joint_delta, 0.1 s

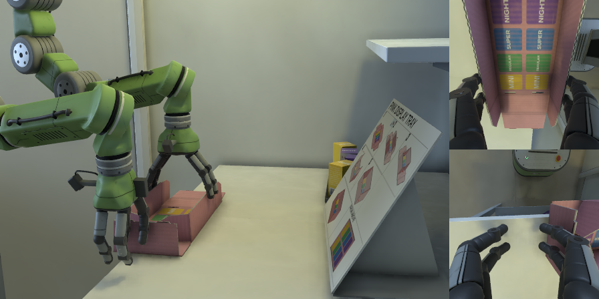R joints 10 -10 51 59 143 126 36, 490 -236 42, 0 14 -99, 0 99 14, 52, tips 18 -34 146, 18 34 146, -18 34 146, -18 -34 147. L joints -19 -4 50 55 45 -127 63, 501 58 61, 0 1 -100, -100 2 0, 126, tips 18 75 145, 18 -76 145, -18 -76 145, -18 76 145. Torso joints 757. Base. Camera 868 -1043 405, -23 95 -21, 97 23 -2

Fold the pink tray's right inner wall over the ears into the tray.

R500500500500500500500501t500499500i500500500m500500500r500500499 L501500502499503497501492t500495502i500512504m500509503r500488504 B500500500
